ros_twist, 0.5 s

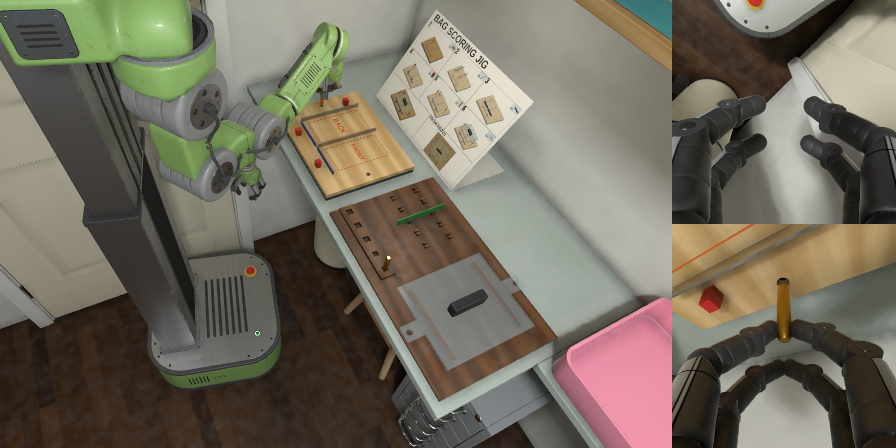R 416 299 976, 8 51 -85, -99 16 0, 6, tips 18 -10 147, 18 12 147, -18 5 146, -18 -6 145. L 169 242 600, -2 13 -99, -84 53 9, 29, tips 18 23 147, 18 -22 147, -18 -22 147, -18 23 147. Base. Camera 166 -769 1817, 18 55 -81, 98 -20 8

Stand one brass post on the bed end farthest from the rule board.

right_twist: {linear: {x: 0.002, y: -0.002, z: -0.015}, angular: {x: 0.00, y: 0.03, z: 0.00}}
right_gripper: {position: 0.000}
right_thumb: {thumb_x: 0.000, thumb_y: 0.000, thumb_z: 0.000}
right_index: {index_x: 0.000, index_y: 0.000, index_z: 0.000}
right_middle: {middle_x: 0.000, middle_y: 0.000, middle_z: 0.000}
right_ring: {ring_x: 0.000, ring_y: 0.000, ring_z: 0.000}
left_twist: {linear: {x: 0.000, y: 0.000, z: 0.000}, angular: {x: 0.00, y: 0.00, z: 0.00}}
left_gripper: {position: 0.029}
left_thumb: {thumb_x: 0.000, thumb_y: 0.000, thumb_z: 0.000}
left_index: {index_x: 0.000, index_y: 0.000, index_z: 0.000}
left_middle: {middle_x: 0.000, middle_y: 0.000, middle_z: 0.000}
left_ring: {ring_x: 0.000, ring_y: 0.000, ring_z: 0.000}
cmd_vel: {linear: {x: 0.000, y: 0.000}, angular: {z: 0.000}}
